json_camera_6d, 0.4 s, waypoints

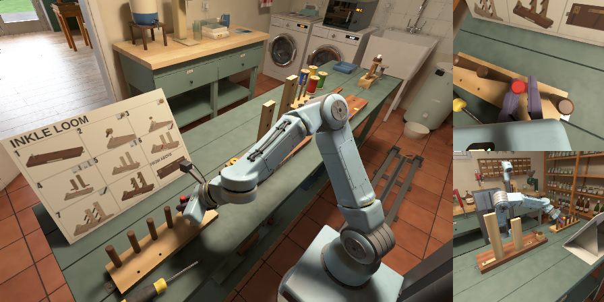R -119 142 638, -77 34 54, 24 -62 75, 14. Camera 601, 5 -76 -65
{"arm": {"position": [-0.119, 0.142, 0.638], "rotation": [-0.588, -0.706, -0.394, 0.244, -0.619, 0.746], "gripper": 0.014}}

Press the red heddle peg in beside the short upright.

{"arm": {"position": [-0.118, 0.127, 0.625], "rotation": [-0.587, -0.714, -0.381, 0.252, -0.609, 0.753], "gripper": 0.000}}
